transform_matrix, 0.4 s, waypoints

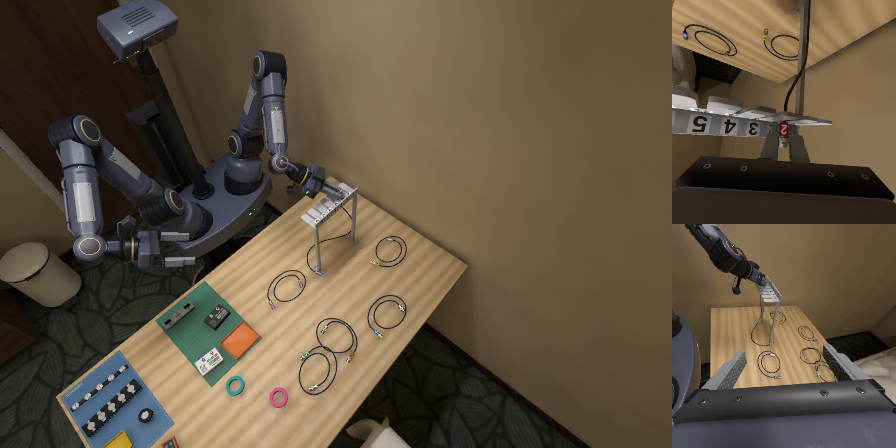R 341 -282 420, 51 74 -43, 86 -42 29, 110. L 505 202 318, 77 40 -50, -46 89 0, 12. Base. Camera 1005 -474 1271, -36 48 -80, 80 59 -1
right matrix: -0.038 0.859 0.511 0.341 0.519 -0.420 0.745 -0.282 0.854 0.294 -0.429 0.420; gripper: 0.110
left matrix: -0.442 -0.465 0.767 0.505 -0.231 0.885 0.403 0.202 -0.867 0.001 -0.499 0.318; gripper: 0.012
base: 0.000 0.000 0.000

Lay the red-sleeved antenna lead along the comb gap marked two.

left matrix: -0.447 -0.465 0.764 0.506 -0.232 0.885 0.403 0.201 -0.864 0.002 -0.504 0.319; gripper: 0.040
